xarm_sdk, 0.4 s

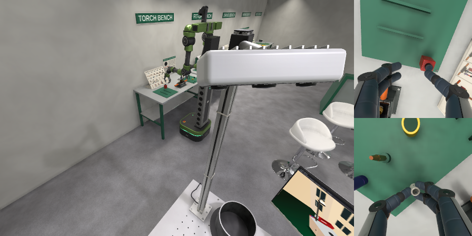R 505 -365 829, 0 0 -100, -77 64 0, 3, tips 0 -10 143, 12 13 146, -12 8 145. L 508 162 913, -1 -1 -100, 99 14 -1, 47, tips 0 32 146, 12 -32 146, -12 -31 146. Base. Camera -1060 1830 1866, 51 -63 -59, -77 -64 1
right.set_servo_cartesian([505.2, -365.2, 828.9, 180.0, -0.1, -130.0])
right.set_gripper_position(21)
right.move_thumb(0.0, -9.9, 142.8)
right.move_index(11.5, 12.7, 146.5)
right.move_middle(-11.5, 7.8, 145.1)
left.set_servo_cartesian([508.4, 162.2, 913.1, -179.7, 0.2, 97.9])
left.set_gripper_position(315)
left.move_thumb(0.0, 32.4, 145.5)
left.move_index(11.5, -31.5, 146.5)
left.move_middle(-11.5, -31.5, 146.1)
base.move(0.0, 0.0, 0.0)

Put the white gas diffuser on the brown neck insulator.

right.set_servo_cartesian([504.3, -360.7, 882.0, 179.7, 0.4, -130.5])
right.set_gripper_position(0)
right.move_thumb(0.0, 15.1, 128.7)
right.move_index(11.5, -15.2, 131.5)
right.move_middle(-11.5, -13.6, 133.8)
left.set_servo_cartesian([508.3, 162.3, 913.2, -179.7, 0.2, 97.9])
left.move_thumb(0.0, 32.1, 144.8)
left.move_index(11.5, -31.3, 146.5)
left.move_middle(-11.5, -31.3, 146.1)
base.move(0.1, -0.1, 0.0)
